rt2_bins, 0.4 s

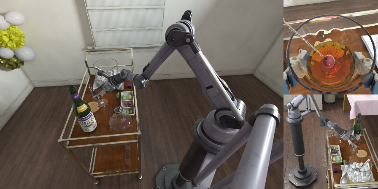R 635 124 857, 66 42 -62, 53 -85 0, 82. Camera 53 416 1392, 46 -57 -68, -77 -63 0

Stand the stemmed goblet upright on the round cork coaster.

0 158 154 123 129 127 128 82
